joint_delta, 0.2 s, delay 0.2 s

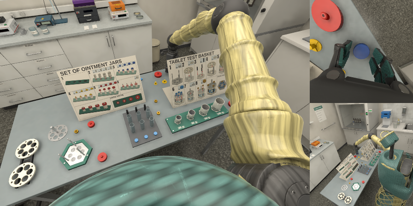R joints 107 27 20 60 -34 -52 -35, 930 -447 908, 0 0 -100, 62 -79 0, 61. Torso joints 759. Base. Head -20 51. Camera 122 -27 1602, 59 -21 -78, -34 -94 0

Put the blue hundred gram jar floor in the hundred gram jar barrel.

R498500500500500502500460 B500500500
